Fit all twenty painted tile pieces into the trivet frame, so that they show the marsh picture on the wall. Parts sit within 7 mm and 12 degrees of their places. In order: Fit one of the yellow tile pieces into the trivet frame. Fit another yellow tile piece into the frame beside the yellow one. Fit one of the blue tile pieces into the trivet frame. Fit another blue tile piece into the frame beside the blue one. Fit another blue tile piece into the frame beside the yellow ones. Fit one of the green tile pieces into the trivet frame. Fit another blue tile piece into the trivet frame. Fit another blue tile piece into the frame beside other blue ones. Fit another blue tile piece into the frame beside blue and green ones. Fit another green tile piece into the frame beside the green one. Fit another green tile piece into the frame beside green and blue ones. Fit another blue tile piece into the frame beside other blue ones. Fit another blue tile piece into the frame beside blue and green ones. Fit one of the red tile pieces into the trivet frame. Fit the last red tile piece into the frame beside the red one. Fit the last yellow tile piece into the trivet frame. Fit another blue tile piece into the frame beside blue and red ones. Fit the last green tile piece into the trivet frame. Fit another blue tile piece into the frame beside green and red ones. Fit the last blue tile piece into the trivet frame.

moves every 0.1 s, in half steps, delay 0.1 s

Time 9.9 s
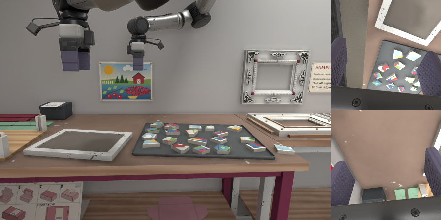C512 R471512502500600500507500400094e540446540 L440509406500600500493500600094e493466345

hold
R502506498500502502500
R503514493501508504500
R503522487502516510500
R503530483504524518500
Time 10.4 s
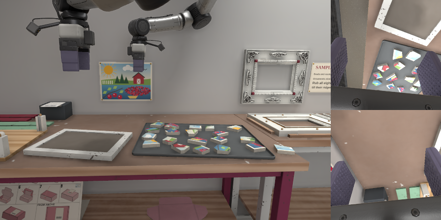C512 R471514501498600501502501400094e541447540 L440509406500600500493500600094e493466345

R506540478505532524500
R507546472507538525500
R511552465511540526500
R514554458513540526500
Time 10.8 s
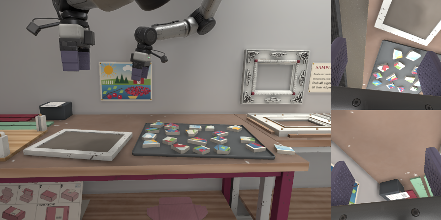C512 R472523496481598508477504403094e545454537 L440509406500600500493500600094e493466345

R518550449515542523500
R523542442517542523500
R526528438519540523500
R527514433520540520500
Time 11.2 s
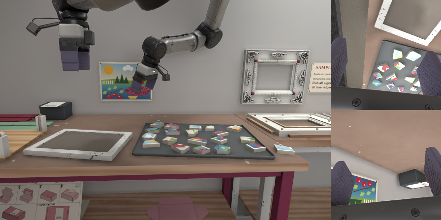C512 R477533484470591527447508416094e552470525 L440509406500600500493500600094e493466345

R524498438522540520500
R524488446524542518500
R521482455523540514500
R519480461522534510500
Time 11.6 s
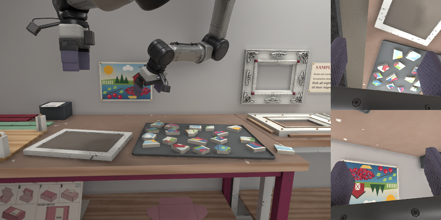C512 R483532471470580551422511438094e555485507 L440509406500600500493500600094e493466345

R515482472518524507500
R510486480511516506500
R505492487507510503500
hold
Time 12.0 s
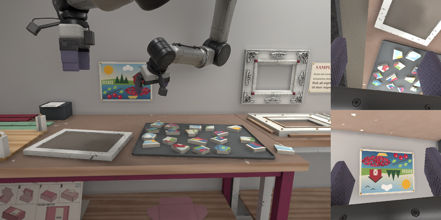C512 R486528465476572565412512453094e554492495 L440509406500600500493500600094e493466345

R500500500
hold
hold
hold
B500500501
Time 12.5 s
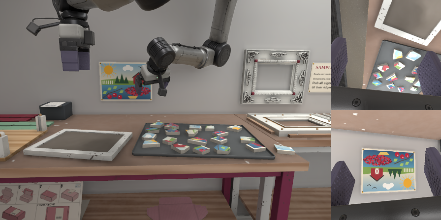C512 R486528465476572565412513454094e554492494 L440509406500600500493500600094e493466345

B502500507
B505500518
B509500531
B513500543
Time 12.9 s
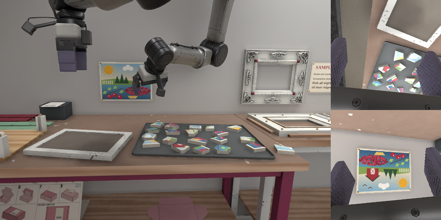C512 R482528462474572564414513451094e551492493 L438509402500600500490500599094e494466343

B516499552
B519498561
B521497568
B522496573
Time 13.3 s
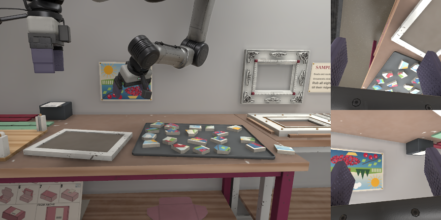C512 R466528446464572559423513437094e530492488 L432509379500600500473500596094e496466331

B522495575
B522493576
B522492575
B521491571
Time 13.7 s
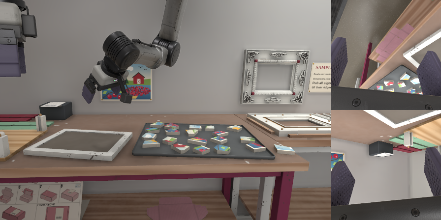C512 R447528422451572549440513421094e500492478 L430509349500600500452500588094e504466317

B518491566
B515492559
B512492550
B509493540
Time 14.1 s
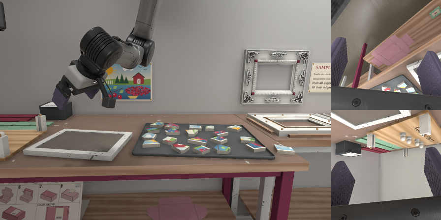C512 R436528400443572539456513411094e476492464 L433509325500600500436500577094e512466308

B507495528
B504497516
hold
hold
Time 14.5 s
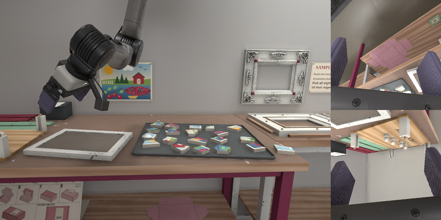C512 R433528392440572534463513408094e466492458 L436509317500600500430500572094e516466305

hold
hold
R507508505497502496500
R515516511494504489500
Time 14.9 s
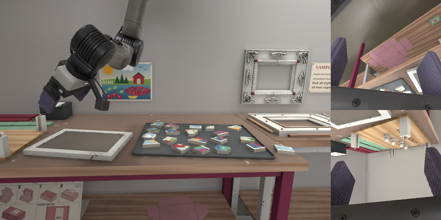C512 R433529392440572534463513408094e466492458 L436509317500600500430500572094e516466305

R526524517490506480500
R533524522484508473500
R545512530479512466500
R555494538476514460500e536486556
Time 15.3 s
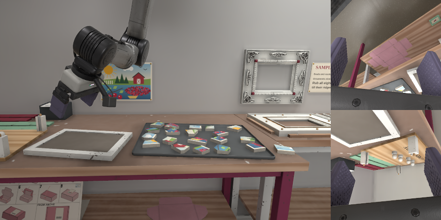C512 R439533396455584530460511409094e471492462 L436509317500600500430500572094e516466305

R557470539473514459500
R552452534474512460500
R546446527474512460500
R541446522472514461500
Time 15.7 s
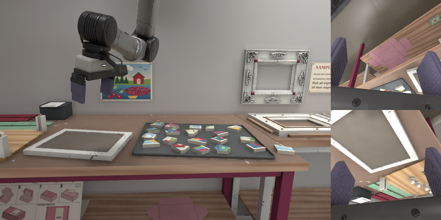C512 R451526404486598514453506412094e479489475 L436509317500600500430500572094e516466305

R534452518474514464500
R527458513478510472500e511482533
R518468509484506481500e490480533
R512476508491504487500e489482525
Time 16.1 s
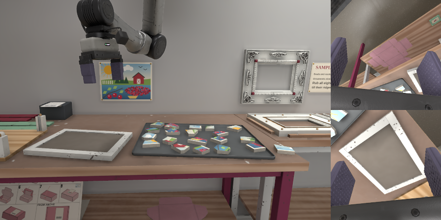C512 R458515408511599496447502415094e486485483 L436509317500600500430500572094e516466305

R509488504496502493500e494490511
hold
hold
hold
R514508499
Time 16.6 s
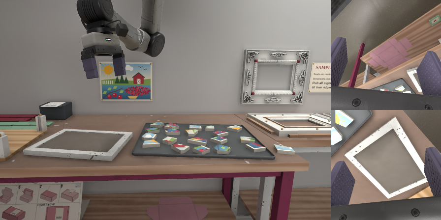C512 R460513409515599493446502416094e484483486 L436509317500600500430500572094e516466305

R535514501500498500500
R558522504500496500500
R575526507500494500500
R594530509500492498500
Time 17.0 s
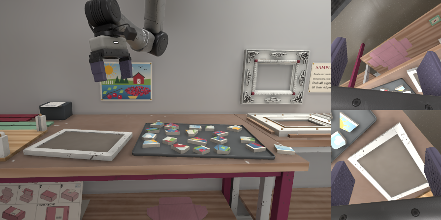C512 R467516409515599493447502415094e489482488 L436509317500600500430500572094e516466305

R608528511500490498500
R618522511500490500500
R622516510498490500500
R622510510498490498500e566464523
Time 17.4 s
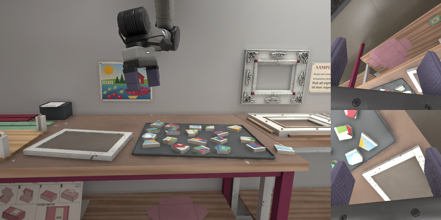C512 R489522411516599494453503412094e504477493 L436509317500600500430500572094e516466305

R623502512500490498500e563464518
R621494512500490500500e564462515
R622488510500490498500e566460513
R620484510500490498500e551464510
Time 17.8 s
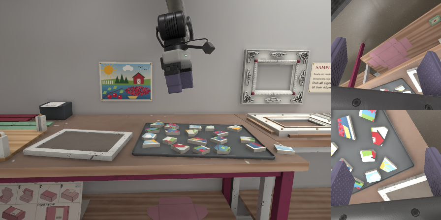C512 R516523414516599495460502408094e519469497 L436509317500600500430500572094e516466305

R616480509500492500500e522478510
R602480508500492500500e499494506
R583482508500492498500e488506500
R562488506500494498500e487512497
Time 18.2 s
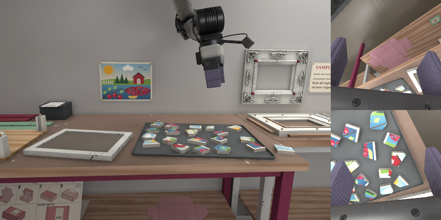C512 R541518416517598496466502406094e525464499 L436509317500600500430500572094e516466305

R544492505e497506496
R523496503
hold
hold
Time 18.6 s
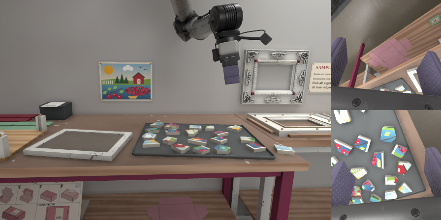C512 R552516417518598496469502405094e525465499 L436509317500600500430500572094e516466305

hold
R495500517
R489500537e454492526
R482500561e422484540
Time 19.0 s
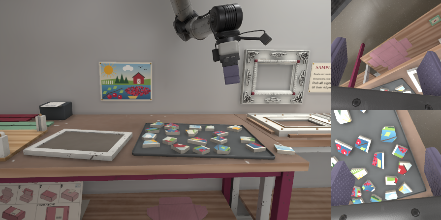C512 R551516419518598496469502405094e524464500 L436509317500600500430500572094e516466305

R477500576e404474548
R477500586e397466547
R478500582e400466539
R483500565e415474523
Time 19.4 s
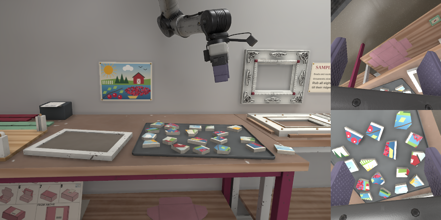C512 R547517434518598496469502405094e504459509 L436509317500600500430500572094e516466305

R487500546e442480514
R493502524
hold
hold
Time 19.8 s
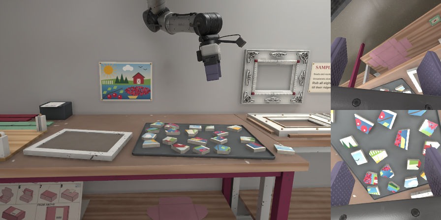C512 R544516445518598496469502405094e491454513 L436509317500600500430500572094e516466305

hold
R517500503
R535500503
R556498505
